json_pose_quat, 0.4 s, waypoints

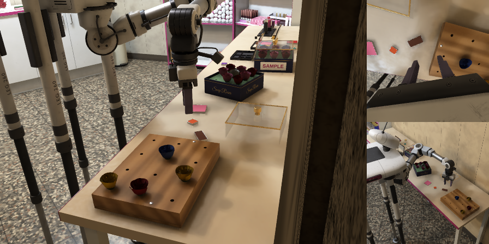R 640 -157 129, 0 0 -100, 53 -85 -1, 48. Base. Camera 1050 -928 510, -43 78 -44, 89 46 -6
{"arm": {"position": [0.640, -0.157, 0.129], "rotation": [0.002, -0.961, -0.278, 0.001], "gripper": 0.048}, "base": [0.000, 0.000, 0.000]}

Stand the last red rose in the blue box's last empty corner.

{"arm": {"position": [0.653, -0.309, 0.129], "rotation": [-0.001, -0.961, -0.277, 0.000]}}
